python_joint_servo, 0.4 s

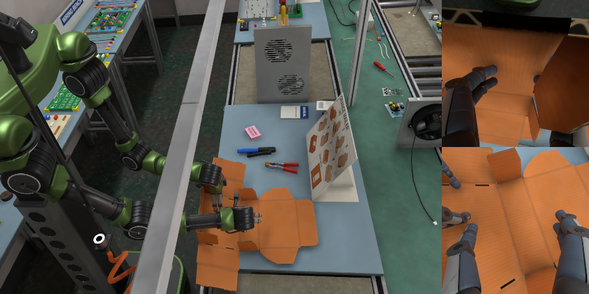R joints -12 31 53 42 -107 12, 606 32 79, 18 57 -80, 98 -18 9, 126, tips 0 -75 146, 12 73 147, -12 73 147. L joints -20 10 88 -34 -108 -76, 508 117 58, 2 -10 -100, -3 99 -10, 60, tips 0 40 145, 12 -38 147, -12 -38 146. Torso joints 713. Base. Camera 751 -873 1342, -14 71 -69, 99 10 -11
right.servo_j([-0.201, 0.545, 0.924, 0.735, -1.871, 0.201])
right.gripper.move(0.126)
right.move_thumb(0.000, -0.075, 0.146)
right.move_index(0.012, 0.073, 0.147)
right.move_middle(-0.012, 0.073, 0.147)
left.servo_j([-0.347, 0.182, 1.530, -0.594, -1.882, -1.322])
left.gripper.move(0.060)
left.move_thumb(0.000, 0.040, 0.145)
left.move_index(0.012, -0.038, 0.147)
left.move_middle(-0.012, -0.038, 0.146)
torso.move(0.713)
base.move(0.000, 0.000, 0.000)

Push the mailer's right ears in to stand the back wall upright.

right.servo_j([-0.066, 0.577, 0.779, 1.182, -1.763, 0.540])
right.move_thumb(0.000, -0.075, 0.145)
left.servo_j([-0.442, 0.207, 1.371, -0.638, -1.817, -1.148])
left.move_thumb(0.000, 0.039, 0.145)
left.move_middle(-0.012, -0.038, 0.147)
